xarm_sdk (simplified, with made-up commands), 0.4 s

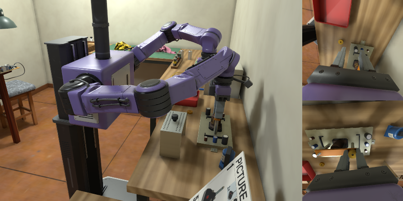R 536 -31 929, 0 0 -100, 15 -99 0, 24. L 474 170 968, 1 0 -100, 100 2 1, 42. Base. Camera 492 -858 1329, -24 88 -41, 96 27 1
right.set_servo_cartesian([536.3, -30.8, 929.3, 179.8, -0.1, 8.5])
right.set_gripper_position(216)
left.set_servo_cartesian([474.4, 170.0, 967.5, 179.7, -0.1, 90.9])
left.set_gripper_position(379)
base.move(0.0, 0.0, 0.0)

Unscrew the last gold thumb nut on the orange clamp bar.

right.set_servo_cartesian([539.3, -30.8, 932.2, 180.1, -0.2, 71.8])
right.set_gripper_position(0)
left.set_servo_cartesian([474.9, 170.6, 967.0, 179.7, -0.1, 90.9])
base.move(-0.1, 0.0, 0.0)
